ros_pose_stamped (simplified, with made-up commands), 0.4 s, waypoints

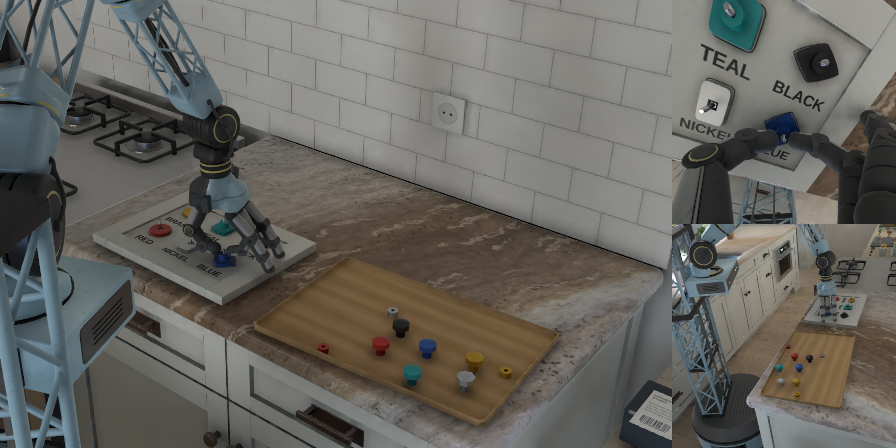R 669 -43 953, 0 -6 -100, 0 -100 6, 11, tips 0 -19 158, 30 105 171, 0 15 160, -30 105 171. Camera -863 -718 1913, 85 25 -47, 29 -96 2
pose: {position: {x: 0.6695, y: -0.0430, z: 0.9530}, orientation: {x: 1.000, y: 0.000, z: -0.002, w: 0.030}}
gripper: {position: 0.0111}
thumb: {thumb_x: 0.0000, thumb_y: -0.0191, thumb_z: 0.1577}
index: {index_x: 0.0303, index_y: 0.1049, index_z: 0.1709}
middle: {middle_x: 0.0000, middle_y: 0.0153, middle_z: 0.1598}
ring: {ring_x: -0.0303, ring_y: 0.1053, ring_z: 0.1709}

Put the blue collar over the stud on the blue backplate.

pose: {position: {x: 0.6698, y: -0.0427, z: 0.9529}, orientation: {x: 1.000, y: 0.000, z: -0.002, w: 0.030}}
gripper: {position: 0.0117}
thumb: {thumb_x: 0.0000, thumb_y: -0.0200, thumb_z: 0.1576}
index: {index_x: 0.0303, index_y: 0.1050, index_z: 0.1708}
middle: {middle_x: 0.0000, middle_y: 0.0164, middle_z: 0.1599}
ring: {ring_x: -0.0303, ring_y: 0.1059, ring_z: 0.1707}
